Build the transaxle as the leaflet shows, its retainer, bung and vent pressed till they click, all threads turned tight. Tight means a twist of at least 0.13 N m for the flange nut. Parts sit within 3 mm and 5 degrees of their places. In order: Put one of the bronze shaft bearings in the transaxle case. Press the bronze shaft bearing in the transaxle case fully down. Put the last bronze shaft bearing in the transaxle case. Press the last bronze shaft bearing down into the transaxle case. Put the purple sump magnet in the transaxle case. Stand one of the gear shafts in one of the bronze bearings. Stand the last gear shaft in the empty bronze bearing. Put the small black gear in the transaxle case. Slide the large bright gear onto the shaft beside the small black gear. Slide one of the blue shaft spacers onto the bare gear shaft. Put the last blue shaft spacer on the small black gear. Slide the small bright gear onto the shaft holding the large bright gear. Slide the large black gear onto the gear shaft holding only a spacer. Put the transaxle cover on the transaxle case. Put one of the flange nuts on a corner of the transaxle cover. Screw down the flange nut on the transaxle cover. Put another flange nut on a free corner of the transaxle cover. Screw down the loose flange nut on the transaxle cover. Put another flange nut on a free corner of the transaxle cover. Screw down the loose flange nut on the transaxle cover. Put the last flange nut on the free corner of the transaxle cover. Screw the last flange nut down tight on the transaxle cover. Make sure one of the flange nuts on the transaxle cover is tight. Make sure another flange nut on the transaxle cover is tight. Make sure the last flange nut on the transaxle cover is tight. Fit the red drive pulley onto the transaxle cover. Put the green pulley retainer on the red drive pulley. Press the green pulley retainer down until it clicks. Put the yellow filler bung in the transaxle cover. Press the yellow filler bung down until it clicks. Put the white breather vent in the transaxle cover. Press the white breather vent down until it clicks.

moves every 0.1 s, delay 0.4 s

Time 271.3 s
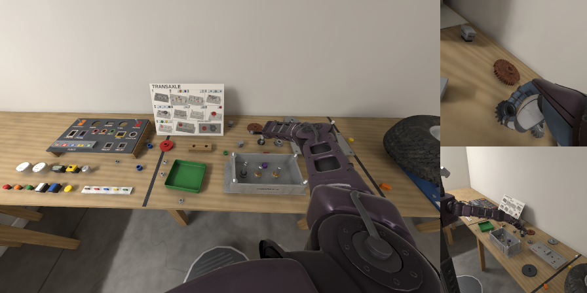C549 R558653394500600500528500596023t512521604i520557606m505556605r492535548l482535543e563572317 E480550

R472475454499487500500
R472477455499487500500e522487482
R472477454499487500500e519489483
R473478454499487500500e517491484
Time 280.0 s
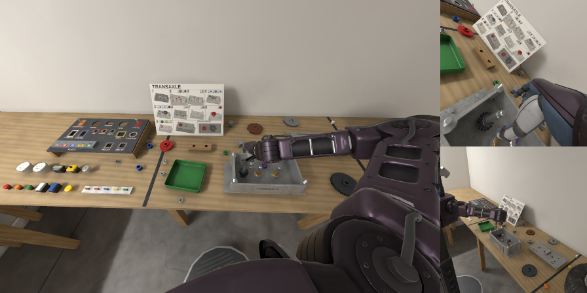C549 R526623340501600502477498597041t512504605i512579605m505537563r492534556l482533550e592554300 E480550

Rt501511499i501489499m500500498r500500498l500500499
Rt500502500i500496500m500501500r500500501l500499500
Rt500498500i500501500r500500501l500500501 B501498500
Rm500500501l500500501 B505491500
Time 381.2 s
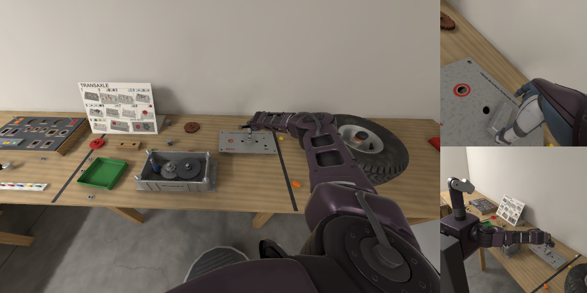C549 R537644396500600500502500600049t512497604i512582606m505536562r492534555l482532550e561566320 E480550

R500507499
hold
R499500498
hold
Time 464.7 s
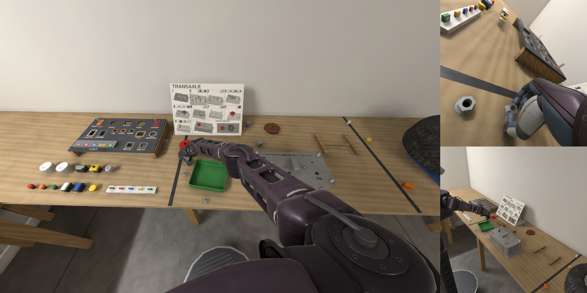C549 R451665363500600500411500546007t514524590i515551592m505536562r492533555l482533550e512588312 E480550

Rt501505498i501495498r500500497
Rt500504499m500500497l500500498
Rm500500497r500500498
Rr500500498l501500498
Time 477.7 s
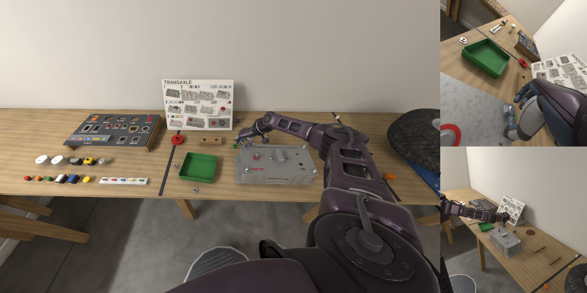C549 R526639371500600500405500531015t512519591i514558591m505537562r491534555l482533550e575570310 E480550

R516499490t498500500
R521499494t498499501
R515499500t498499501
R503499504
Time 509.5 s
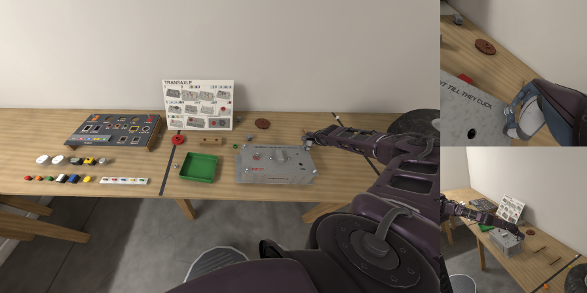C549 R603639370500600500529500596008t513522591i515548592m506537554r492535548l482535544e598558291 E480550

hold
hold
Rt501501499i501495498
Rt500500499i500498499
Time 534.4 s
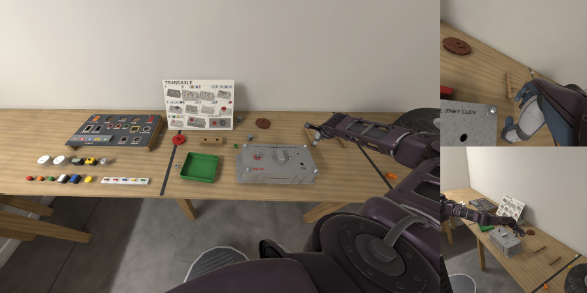C549 R606625366500600500555500584020t513516591i514562592m505537563r492534556l482533550e602553284 E480550

B512562500
B512559500
B511556500
B510548500
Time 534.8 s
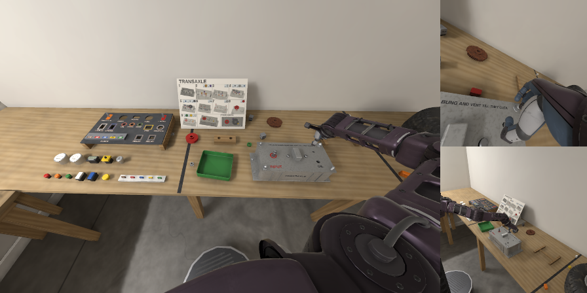C549 R606624366500600500555500584020t513516591i514562592m505537563r492534556l482533550e606553284 E480550

B508539500
B506527500
B503514500
hold
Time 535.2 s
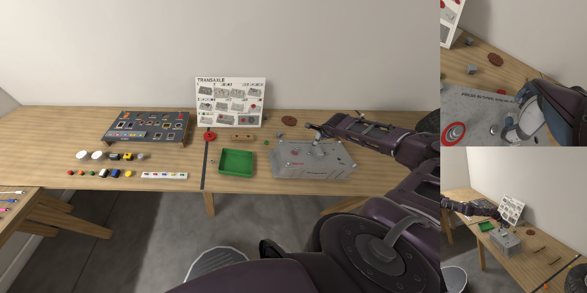C549 R607624366500600500555500584020t513516591i514562592m505537563r492534556l482533550e606553285 E480550

R502501500
hold
hold
hold
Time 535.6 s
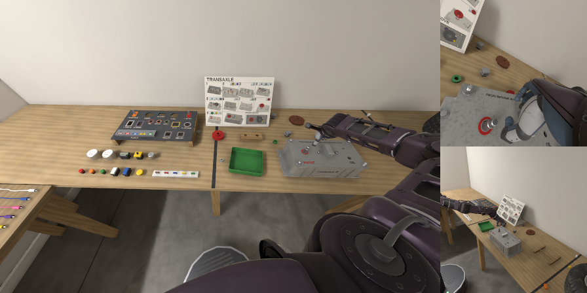C549 R608624366500600500555500584020t513516591i514562592m505537563r492534556l482533550e604553285 E480550

hold
hold
hold
hold
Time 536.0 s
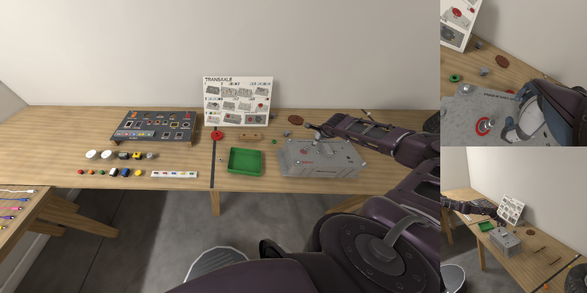C549 R606625366500600500555500584020t513516591i514562592m505537563r492534556l482533550e602553284 E480550

hold
R488501499500498500500
R475504499500495500500
R462507499500492500500
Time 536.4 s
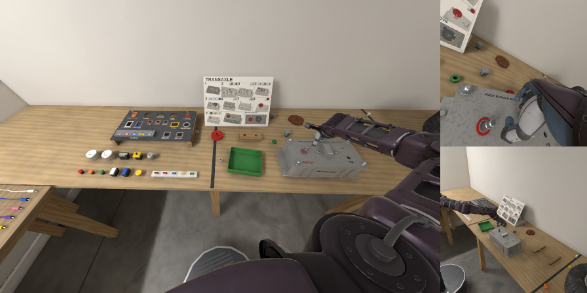C549 R607625366500600500555500584020t513516591i514562592m505537563r492534556l482533550e602553284 E480550

R453509499500490500500
R449510499500489500500
R447510500500489500500
R446510500500488500500
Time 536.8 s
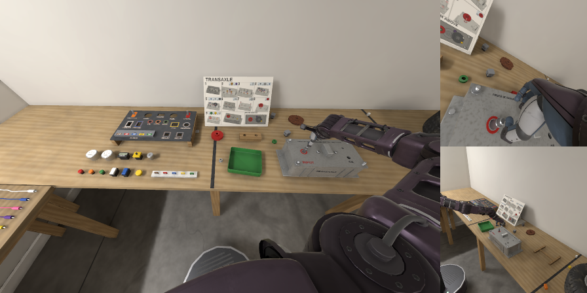C549 R600626366500600500551500586020t513516591i514562592m505537563r492534556l482533550e602553285 E480550

R447510499500488500500
R446510499500488500500
R447510499500489500500
R446510499500489501500e482509521
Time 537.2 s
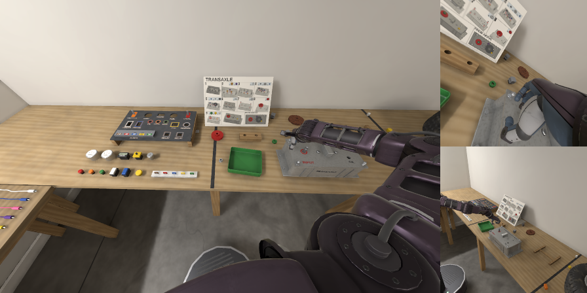C549 R579630366500600500536500593020t513516591i514562592m505537563r492534556l482533550e600556289 E480550

R447511499500489500500e480507522
R447510499500488500500
R446510499500488500500
R447510499500489500500
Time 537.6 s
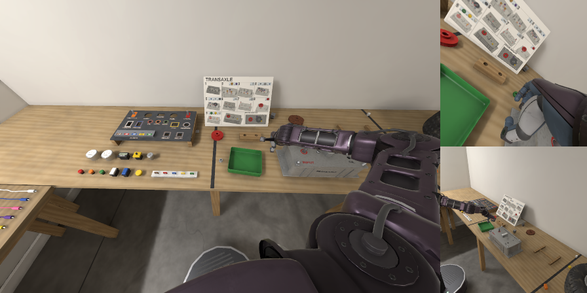C549 R556635365500600500520500598020t513516591i514562592m505537563r492534556l482533550e594560296 E480550

R447510499500489500500
R448510498500489500500
R448510499501489501500
R452509499501489501500e470509515
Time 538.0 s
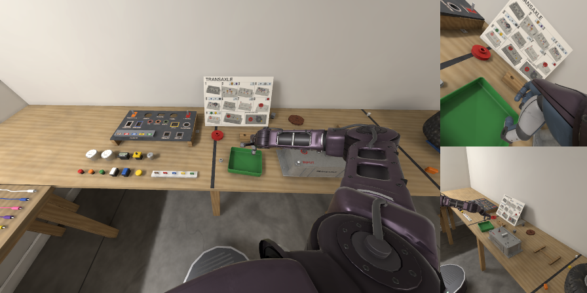C549 R534639365500600500503500600020t513516591i514562592m505537563r492534556l482533550e585564306 E480550

R459509498500491500500
R467508499500493500500
R475509499500495500500
R485508499500497500500
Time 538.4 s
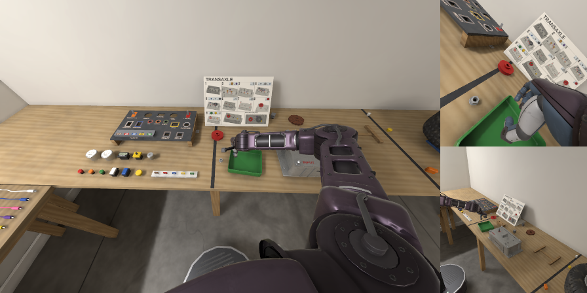C549 R512644365500600500487500599020t513516591i514562592m505537563r492534556l482533550e572570313 E480550

R494508499
R499506499
R499504498
R499501499
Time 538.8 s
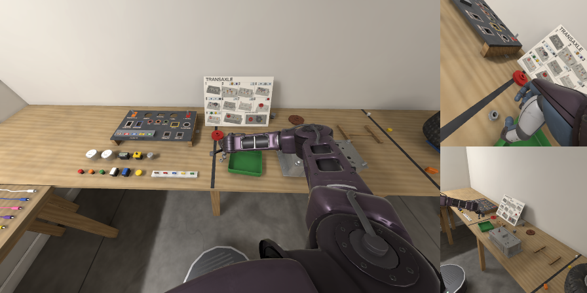C549 R499648365500600500477500597020t513516591i514562592m505537563r492534556l482533550e562573317 E480550

hold
hold
hold
hold
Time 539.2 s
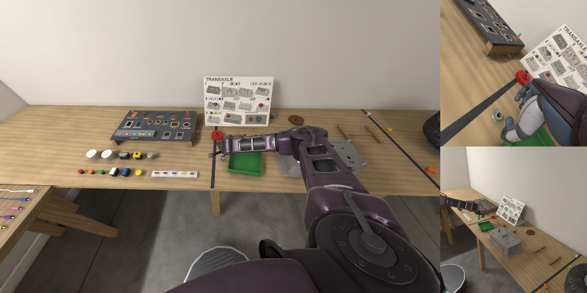C549 R499651364500600500477501597020t513516591i514562592m505537563r492534556l482533550e560575317 E480550

hold
R500499499
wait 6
R500501498500503500500
R500504499501507500500
R500506499501511500500
R499508499500513500500
R499508499500514500500
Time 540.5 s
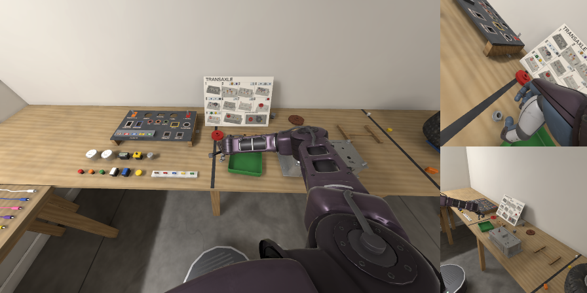C549 R499650365500600500477500597020t513516591i514562592m505537563r492534556l482533550e560575317 E480550

R500509499500514500500
R500508499500514500500e488506501
R500509499500513500500
R500512499500511500500
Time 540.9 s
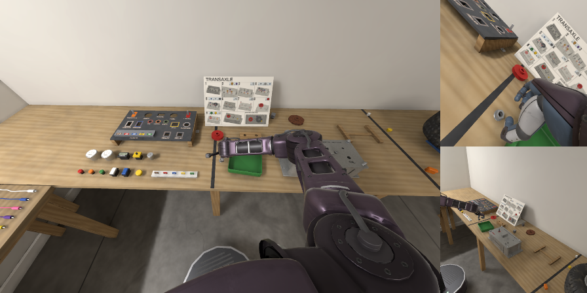C549 R499653365500600500493500600020t513516591i514562592m505537563r492534556l482533550e557578317 E480550

R500515499500508500500
R499514499
R499513499
R499509499
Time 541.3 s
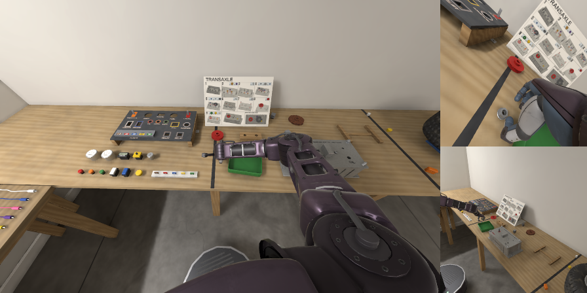C549 R499658365500600500513500599020t513516591i514562592m505537563r492534556l482533550e553582317 E480550

R499505499
hold
hold
hold
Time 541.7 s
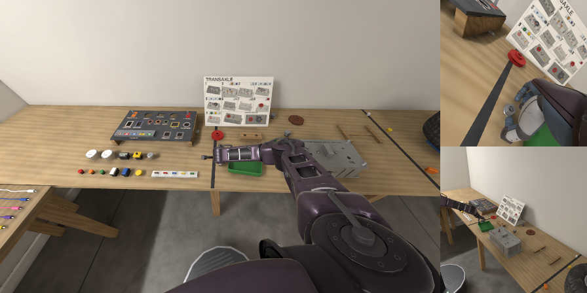C549 R499664365500600500518500598020t513516591i514562592m505537563r492534556l482533550e549586316 E480550

Rt501505500i501495500
hold
Ri501495500
Rt500502500i500495500
Rt500502500i500495500
Rt500498500i500495500
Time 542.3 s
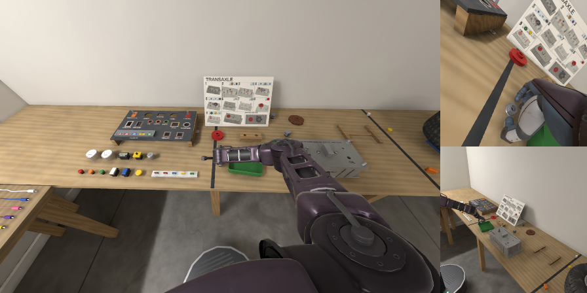C549 R499665365500600500518500598019t513517591i514561592m505537563r492534556l482533550e548587316 E480550

Rt500496500i501495500
Ri501495500
Ri501495500
Ri500495500
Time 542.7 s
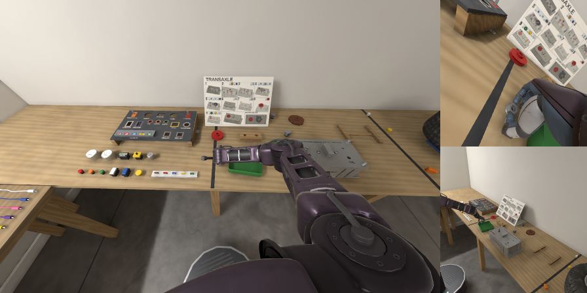C549 R499665365500600500518500598011t514522591i515555592m505537563r492534556l482533550e548587316 E480550

Ri500495500
Ri501495499
Rt500504499i500498498m500500499r500500499
Rt500506498i500497497m500500497r500500497l500500498
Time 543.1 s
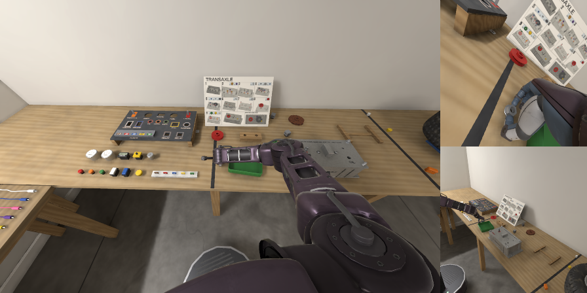C549 R499665365500600500518500598012t514518591i516549592m505537563r492534556l482533550e548587316 E480550

hold
Rt500504499i501495498m500500497
Rm500500497r500500498l501500498
R500500499r500500498
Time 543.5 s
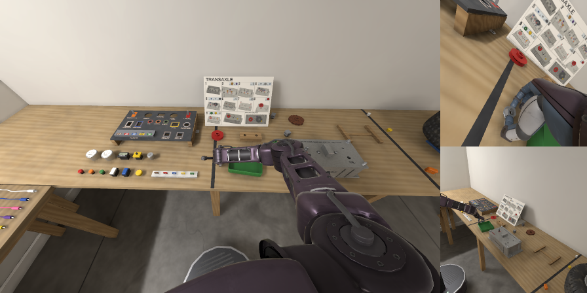C549 R499665365500600500518500598010t514518591i516545592m505537562r492534555l482533550e548587316 E480550

R500500499i501494497m500500497r500500498l500500498
hold
R499498499m500500498r500500498l500500498
R500489499
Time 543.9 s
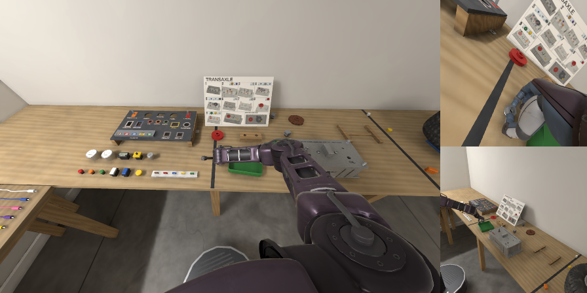C549 R499664365500600500518500598007t514522591i515547593m505537559r492534552l482533548e548587316 E480550

R500478499
R499468499e510483506
R499463499m500500499r499501499l500501499e510480507
R499467498e510483505
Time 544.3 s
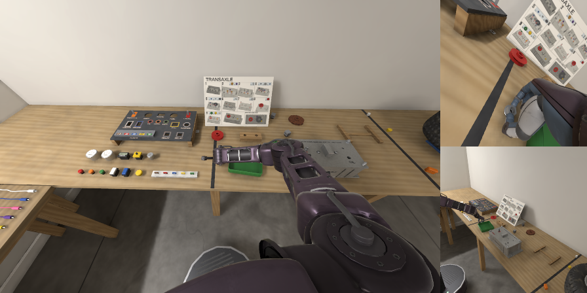C549 R499664365500600500518500598007t514522591i515547593m505537556r492534550l482533546e549586316 E480550

R499473499e507487504
R499482499500501499500
R500488500
R499492499500500500500
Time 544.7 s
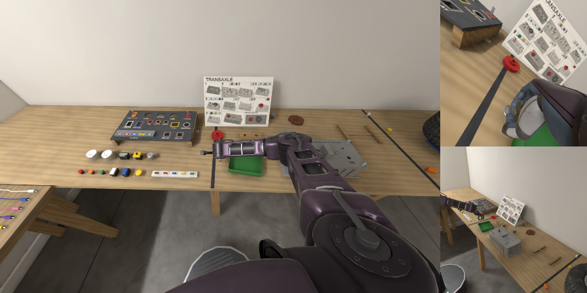C549 R499653365500600500518500598007t514522591i515547593m505537555r492534549l482533545e553580318 E480550

R499495499
hold
hold
R499499499
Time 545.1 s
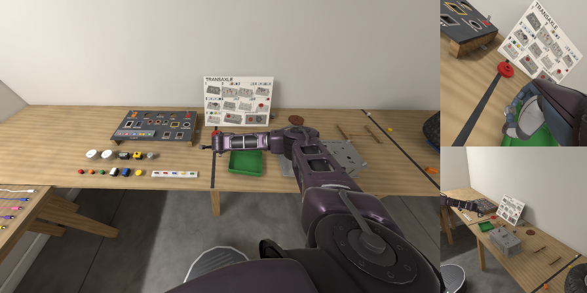C549 R499644365500600500519500598007t514522591i515547593m505537554r491534548l482534544e555576319 E480550

B498495500
B495486500
B491475500
B487466500
B483457500
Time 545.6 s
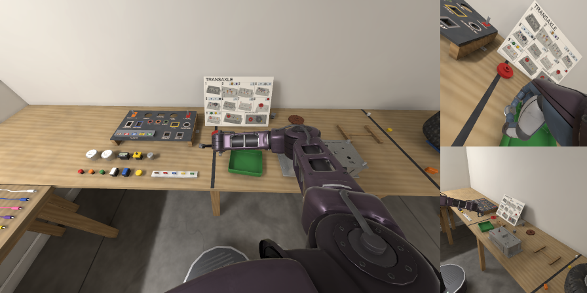C549 R499643365500600500518500598007t514522591i515547593m505537554r491534548l482534544e555576319 E480550

B481451500
B479446500
B478443500
B478441500
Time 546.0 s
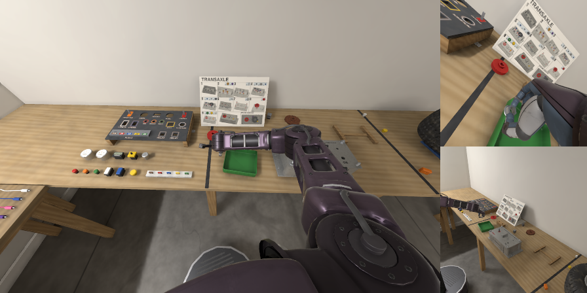C549 R500643365500600500518500598007t514522591i515547593m505537554r491534548l482534544e557576319 E480550

R500499499 B478442500
B478443500
B480448501
B483454501
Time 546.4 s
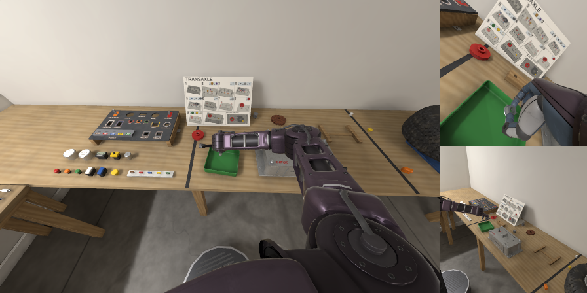C549 R499643365500600500518500598007t514522591i515547593m505537554r491534548l482534544e556576319 E480550

B486462500
B488470500
B492480500
B496489500
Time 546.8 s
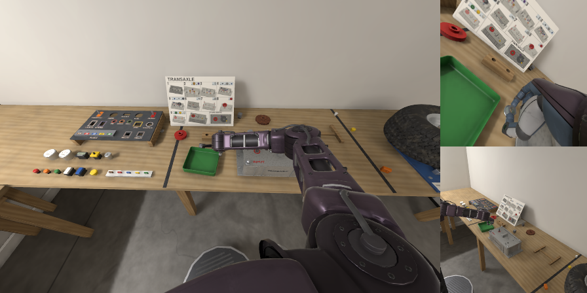C549 R499643365500600500518500598007t514522591i515547593m505537554r491534548l482534544e554576319 E480550

hold
hold
hold
hold
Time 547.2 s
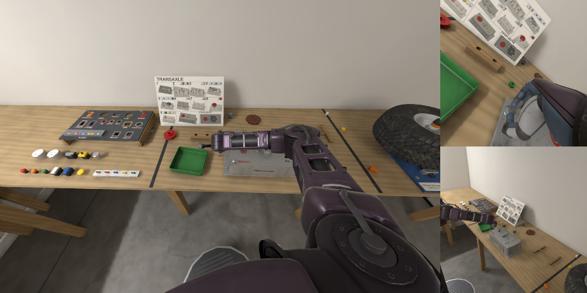C549 R498643365500600500518500598007t514522591i515547593m505537554r491534548l482534544e553576319 E480550

hold
hold
hold
hold
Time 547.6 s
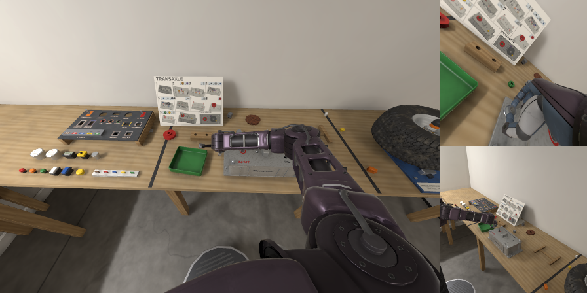C549 R499643365500600500518500598007t514522591i515547593m505537554r491534548l482534544e555576319 E480550

R507490497500498500500
R517480495500495500500
R529472493500491500500
R537469490500488500500
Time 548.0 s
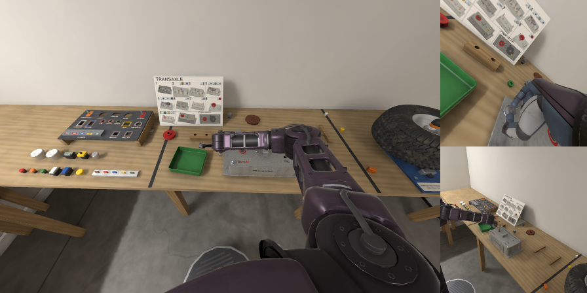C549 R499643365500600500518500598007t514522591i515547593m505537554r491534548l482534544e555576319 E480550

R543468488500486500500
R547472487500485500500
R550483487500484500500
R552495487500483500500
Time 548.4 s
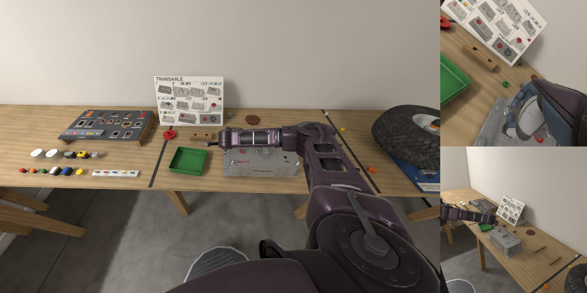C549 R506636363500600500511500599007t514522591i515547593m505537554r491534548l482534544e565571317 E480550

R555501487499483500500
R554502486499483500500t499502498i502493496r500501500l500501500
R555503486500482500500
R554502487500482500500
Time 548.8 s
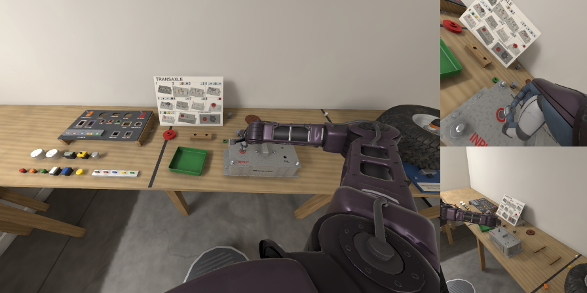C549 R526625359500600501489499599007t514522591i515547593m505537554r491534548l482534544e586561305 E480550

R551502488500484500500
R548502489500485499500
R547502489500485499500
R545501489500485500500
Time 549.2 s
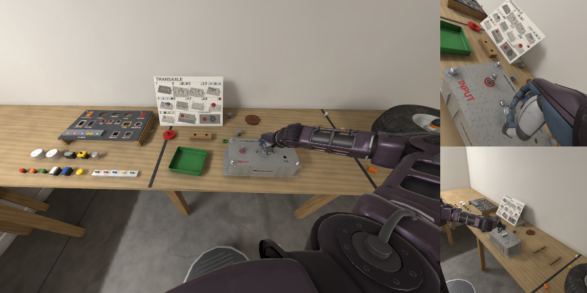C549 R549626353500600500464500593007t514522591i517547593m505537554r491535548l482535544e601555288 E480550

R538502490500486500500
R530504492500488500500
R518506495500493500500
R508507498500496500500
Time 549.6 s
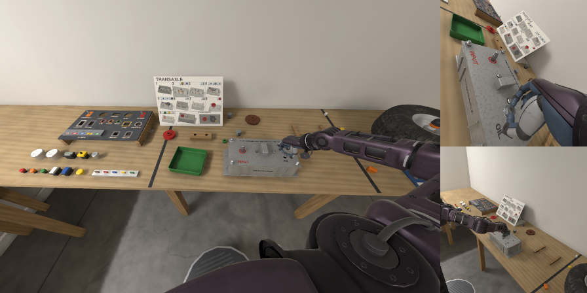C549 R571627349500600500444500583007t514522591i517547593m505537554r491535548l482535544e606550277 E480550

R502507499
R499505500
R498502500
hold
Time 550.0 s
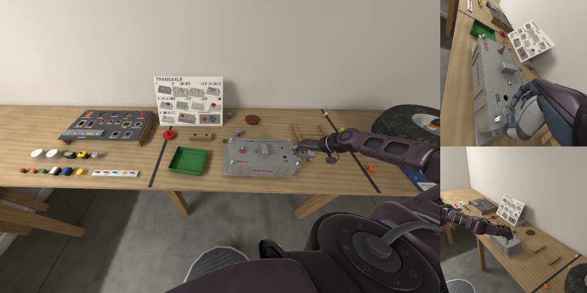C549 R585629345500600500432500573007t514522591i517547593m505537554r491535548l482535544e607550274 E480550

hold
Rt501502499i500494496
hold
hold
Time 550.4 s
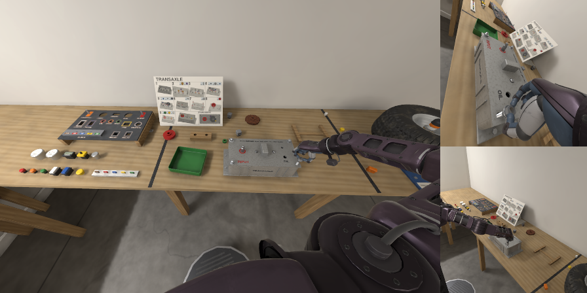C549 R586631345500600500431500572007t514522591i517547593m505537554r491535548l482535544e607551275 E480550

R497500500
hold
R498499500
hold
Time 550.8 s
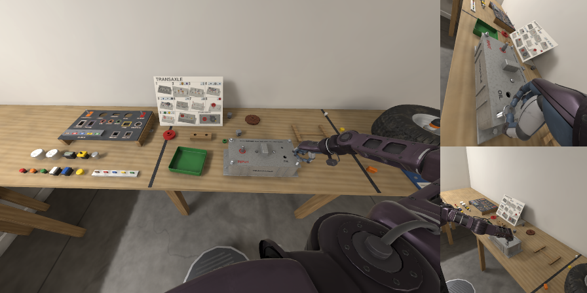C549 R586631345500600500431500572007t515522591i517547592m505537554r491535548l482535544e607551275 E480550

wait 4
R499505500
R500510500
R500511500
R500507500
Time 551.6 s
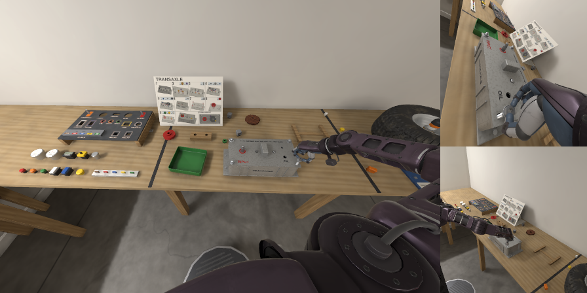C549 R585631346500600500431500572007t515522591i517546592m505537554r491535548l482535544e606551275 E480550

R499505499
R499504499
hold
hold
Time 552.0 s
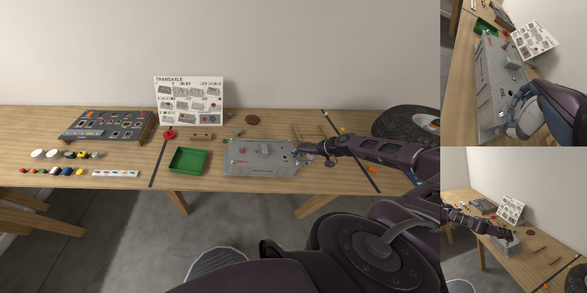C549 R586635346500600500431500572007t515522591i517546592m505537554r491535548l482535544e606552277 E480550

hold
hold
hold
hold
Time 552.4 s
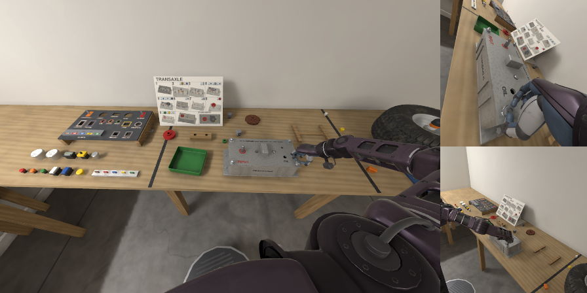C549 R586637346500600500431500572007t515522591i517546592m505537554r491535548l482535544e605552278 E480550

hold
R499503499
R500507499500501500500
R500506499500508500500
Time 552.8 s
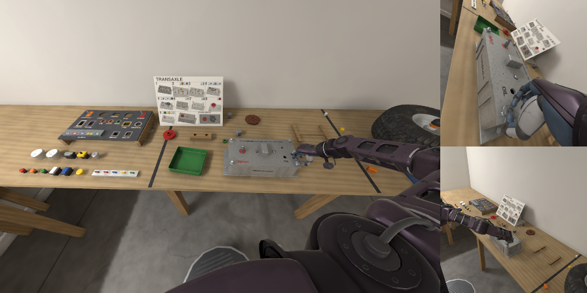C549 R586637346500600500431500572007t515522591i517546592m505537554r491535548l482535544e606552278 E480550

R500504499500515499500
R501504499500518500500
R501504499500519500500
R501504499499519500500
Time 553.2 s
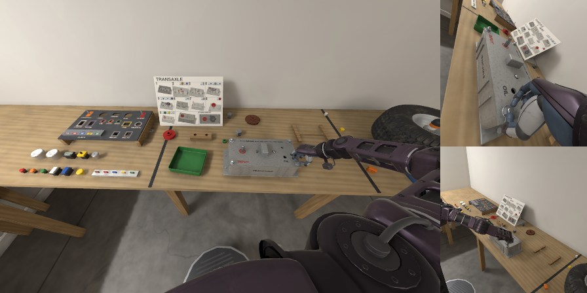C549 R586637346500600500431500572007t515522591i517547592m505537554r491535548l482535544e605553279 E480550

R501503499499517500500
R500503499500516500500e501499498
R500503499500516500500
R500503499500514500500
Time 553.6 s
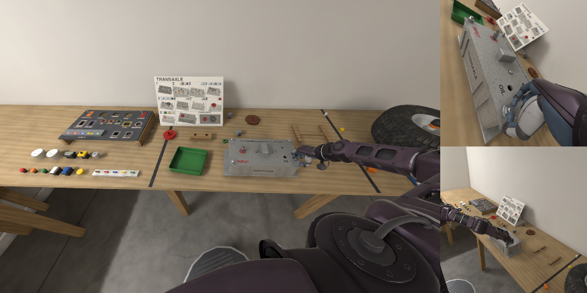C549 R587638346500600500451500587007t515522590i517548592m505537554r491535548l482535544e607551277 E480550

R500503500500508500500
hold
hold
Ri500494498
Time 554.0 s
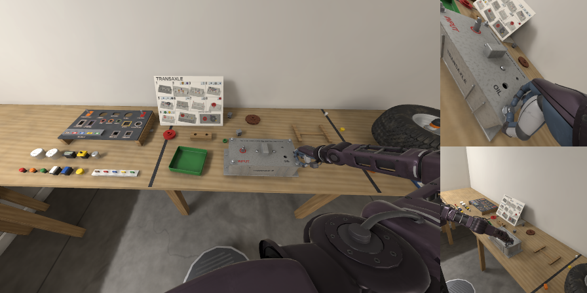C549 R587637346500600500473500596007t515522590i517548592m505537554r491535548l482535544e607550275 E480550

Rt500501500i500497499
Rt500499500i500501500
Rt500497500i501503500
Rt499495500i500505500
